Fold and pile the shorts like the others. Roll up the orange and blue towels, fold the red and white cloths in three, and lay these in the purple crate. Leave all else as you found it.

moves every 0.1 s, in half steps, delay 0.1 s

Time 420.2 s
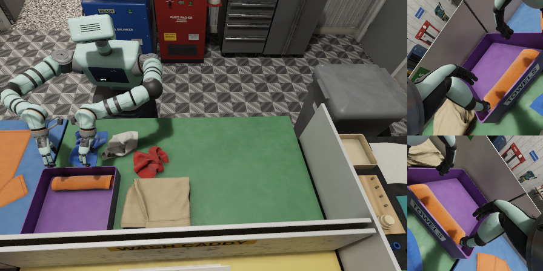C555 R345741383500600497522497402055t513506605i518573605m503573605e283712454 L382741386500600497509503600054t513494605i518428605m503427605e450690447

hold
hold
R501494503 L500496504
hold
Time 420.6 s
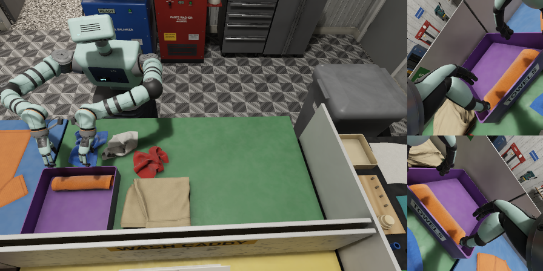C555 R345741384500600497522497402055t513506605i518573605m503573605e283712454 L382741386500600497509503600054t513494605i518428605m503427605e450690447

hold
hold
B497499501
B488495503
B475489506
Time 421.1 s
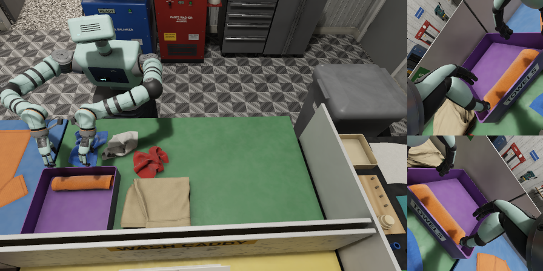C555 R345741384500600497522497402055t513506605i518573605m503573605e283712454 L382741386500600498509502600054t513494605i518428605m503427605e450690448

B463483510
B454479512
B448477514
B446476514
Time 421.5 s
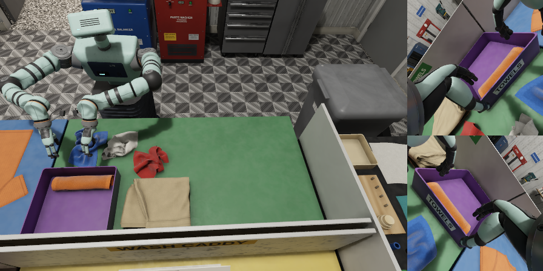C555 R343740398500600497525497403055t513506605i518573605m503573605e278712467 L380740402500600497506503600054t513494605i518428605m503427605e447690465

B448476514
B452478513
B460482511
B470486508
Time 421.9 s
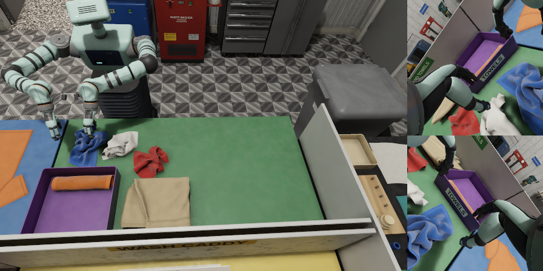C555 R339740420501600497529497404055t513506605i518573605m503573605e272712485 L376740425500600497502503600054t513494605i518428605m503427605e439690490

R505500498 L505500498500500500500 B482492504
hold
hold
hold
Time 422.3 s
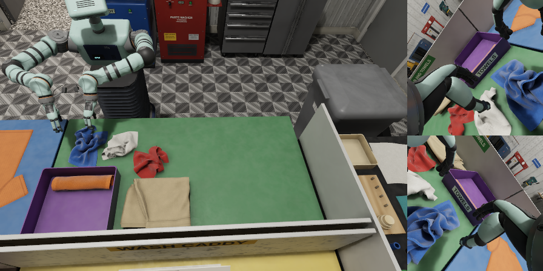C555 R337740429501600497530497405055t513506605i518573605m503573605e270713492 L374740434501600497500503600054t513494605i518428605m503427605e436691500

L500494504
hold
hold
hold
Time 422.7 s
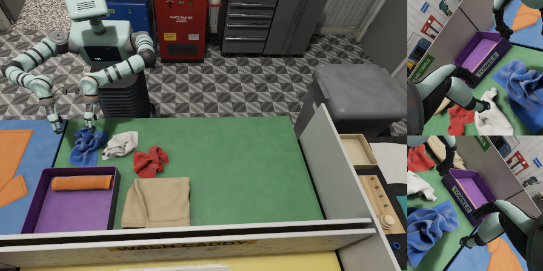C555 R337741428501600497530497405055t513506605i518573605m503573605e269712492 L374741433500600497500503600054t513494605i518428605m503427605e437690500

hold
hold
hold
B500501498
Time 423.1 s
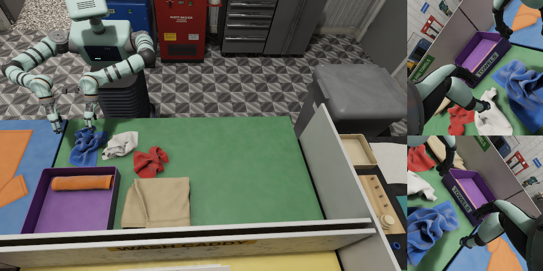C555 R337741428501600497530497405055t513506605i518573605m503573605e269712492 L374741433500600497500503600054t513494605i518428605m503427605e437690500

B500507491
B499517480
B499527468
B500536457
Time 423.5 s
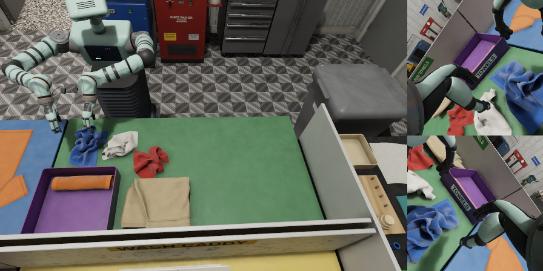C555 R335741429501600497527497404055t513506605i518573605m503573605e270712495 L372741433501600497503503600054t513494605i518428605m503427605e437690498

B501545448
B501552439
B501557432
B501560427
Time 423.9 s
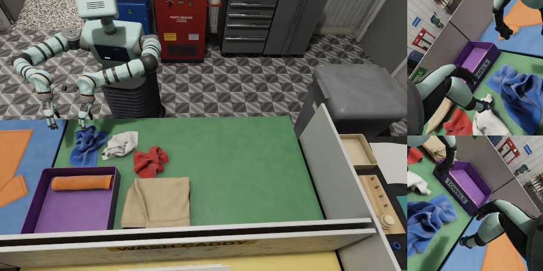C555 R330741435500600497512497401055t513506605i518573605m503573605e275712510 L367741433500600497519503598054t513494605i518428605m503427605e441690487

B502562425
B502564424
B502563424
B502561427
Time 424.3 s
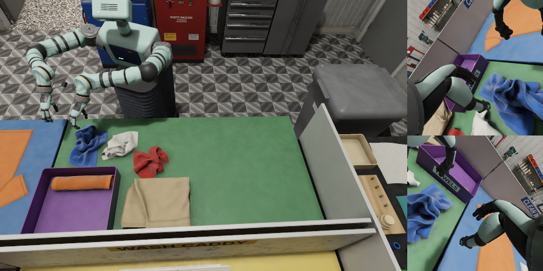C555 R322740445499600497489497401055t513506605i518573605m503573605e286712531 L358740435499600497540503591054t513494605i518428605m503427605e442690471

B501557432
B500552438
B500544447
B500536456
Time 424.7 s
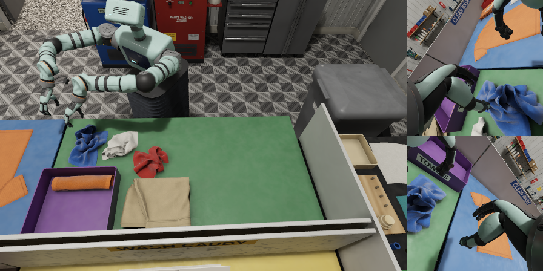C555 R319741455499600497468497405055t513506605i518573605m503573605e301712548 L352741438499600498559503581054t513494605i518428605m503427605e441690456

B500528467
B500518478
B500508490
hold
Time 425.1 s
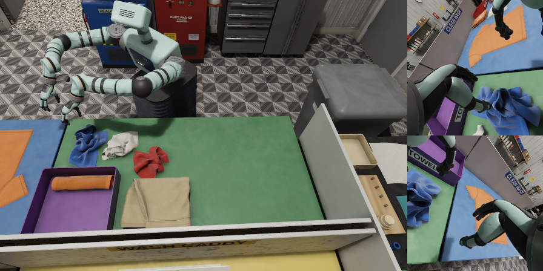C555 R317741460498600498459497409055t513506605i518573605m503573605e309712554 L348741440498600498567503575054t513494605i518428605m503427605e439690448

hold
hold
hold
hold
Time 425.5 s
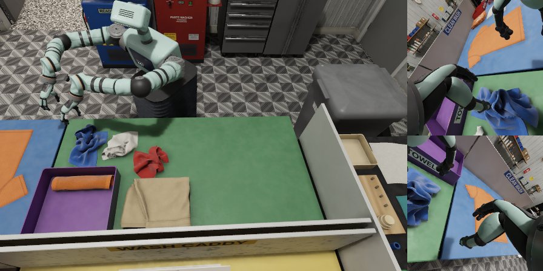C555 R316741461499600497458497409055t513506605i518573605m503573605e309712555 L347741441499600498567503574054t513494605i518428605m503427605e439690448

R517504497500504500500t500501500i500499500m500499500 L509504491499506502500
R531510495499510502500 L512510484499512502500t500499500i500501500m500501500
R540514490499514502500t500504500i500498500 L517514477499516502500t500497500i500502500
R545516488499516502500t500502500m500498500 L520516472499518502500t500499500m500502500
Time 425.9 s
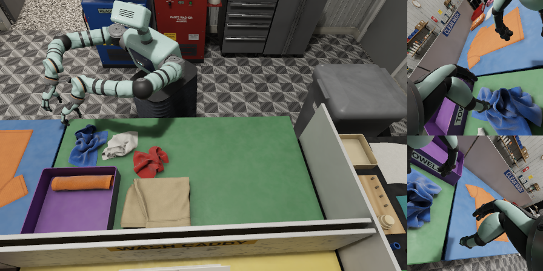C555 R320742460498600497455497411054t513506605i518573605m503572605e310712553 L349742439498600497571503571054t513494605i518428605m503427605e441692446

R552518489497518501500t500503500i500498500 L522520468499520502500t500498500
R556522489497518501500t500507500i500495500m500497500 L524522467498522504500t500494500i500504500m500503500
R557524487498520504500t500501500i500499500m500499500 L524524467500524504500t500501500i499500500m501500500
R562524485498520504500t500505500i500497500m500497500 L524524463500526504500t500497500i500503500m500502500
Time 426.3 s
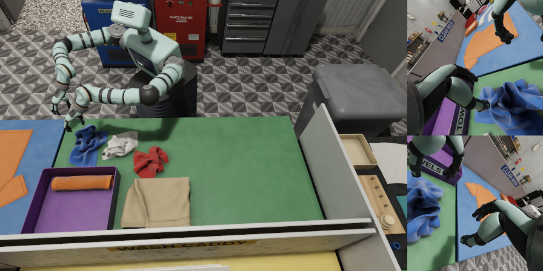C555 R330747457497600496444495418047t513510605i518570605m503570605e313712547 L353747432496600497580505559048t513491605i518430605m503430605e448698442

R564524486497520501500t500499500i500499500m500499500 L525524461498526504500t500499500m500502500
R564524486497522501500m500498500 L525526461498526504500t500497500m500501500
R564526486497522501500t500499500 L524526463498528504500t500499500i500502500m500502500
R564526486497522501500t500501500i500498500m500498500 L524526463498528504500t500498500i500502500
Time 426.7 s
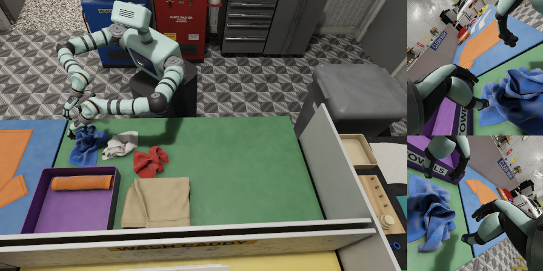C555 R344753454494600495431493428044t513512605i518568606m503569605e321713536 L358753423493600498590508542044t513489605i518433605m503431605e456705438

R562526485499522502500t500504500i500497500 L524526463498526504500t500494499i500505499m500503499
R561524487498522504500t500502500i500498500m500498500 L524526463498524504500t500497500i500503500m500504500
R559524488496520503500t500503500i500498500 L523524465498524504500t500497500i500502500m500502500
R554522488497518501500t500501500m500498500 L522522468498524504500m500501500
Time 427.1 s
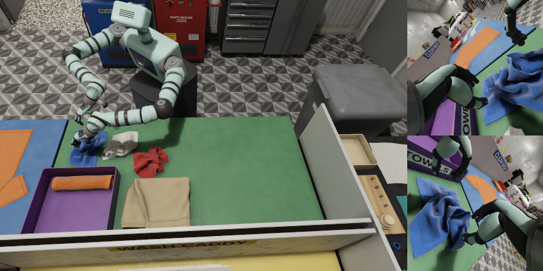C555 R357760450491600495420490440040t513514605i518565606m503567605e332713525 L363760414490599499597510523037t513485604i518437605m503434605e462713436

R549520490497518501500 L518520471499522502500i500501500
R545516493497516501500 L516518475499520502500t500494499i500504500m500502500
R540514495497514501500i500499500m500499500 L515516478497518501500t500499500i499500500m500500501
R531512495499510502500 L512512484497514501500t500496499i500502500m500502500
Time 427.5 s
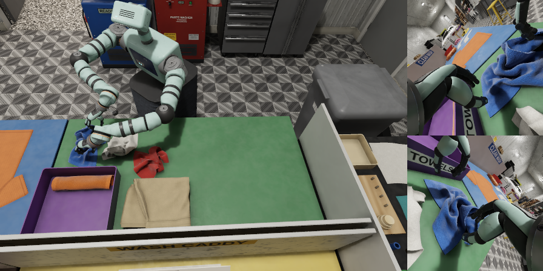C555 R368765447490599495413489452037t513515605i518564606m503565605e344714517 L367765407487599501599513507033t513483604i518438605m503436605e463721436

R519504498500506500500 L506504492499508502500t500502500i500499500m500502500
hold
hold
L500496504
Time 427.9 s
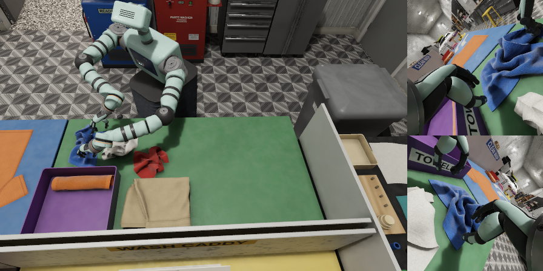C555 R373767446489599495411488457036t513515605i518564606m503564605e350714514 L369767404486599501599514500031t513482604i518439605m503438605e462724437

hold
hold
R498498504
R496500505 L498496504
hold
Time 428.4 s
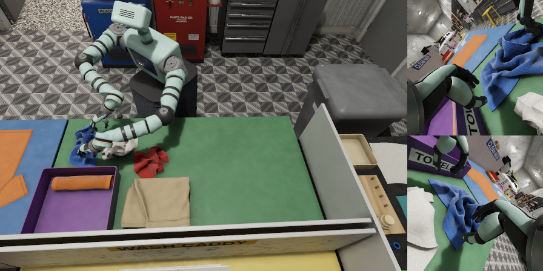C555 R373767446489599495411488457036t513515605i518564606m503564605e350714514 L369767404486599501599514500032t513483604i518438605m503438605e462724437

L498496504498500499500
R501496503 L500498504
hold
R501502503 L500502504
